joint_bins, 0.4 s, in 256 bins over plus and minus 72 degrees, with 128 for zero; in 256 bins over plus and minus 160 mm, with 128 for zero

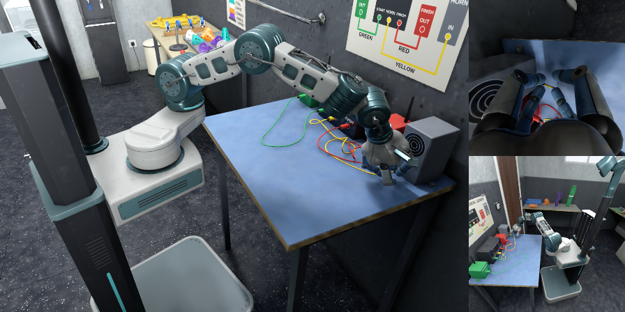R joints -26 93 58 62 -30 36 -164, 566 -402 44, 48 -12 -87, -41 84 -35, 23, tips 0 -16 158, 26 0 158, 0 26 158, -18 0 157. Torso joints 539. Base. Camera -185 -718 614, 47 66 -58, 80 -60 -4

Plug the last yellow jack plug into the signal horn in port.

131 123 130 125 129 129 130 37 128 128 128 128 128 128 128 128 128 128 128 128 128 128 128 128
